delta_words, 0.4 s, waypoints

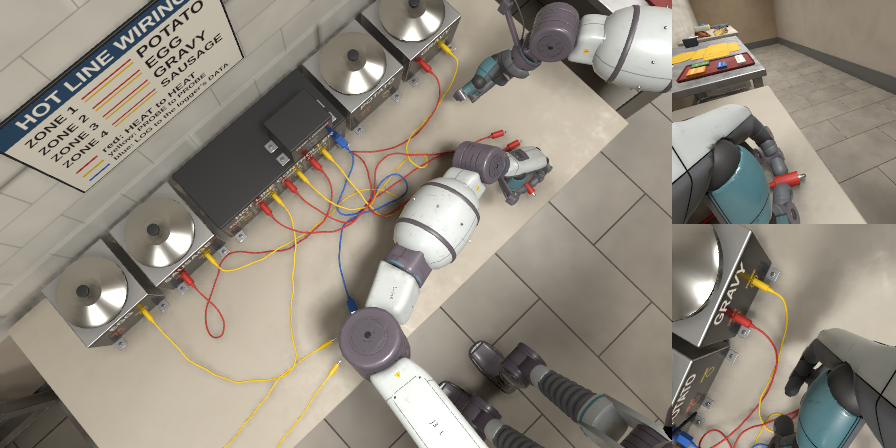R 252 1122 480, -75 45 -49, 28 88 38, 14, tips 24 34 133, 26 83 135, 9 54 93. L 447 1262 314, 28 92 -28, -78 5 -62, 0, tips 26 -42 131, 29 -71 135, 9 -54 82. Base. Camera 1260, -2 98 17, 100 2 0

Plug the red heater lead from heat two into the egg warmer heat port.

R away 1 close 1t500500500i500500500m500500500 L left 16 up 19 near 12 cw 2t501488495i501512494m500499496 B500500500
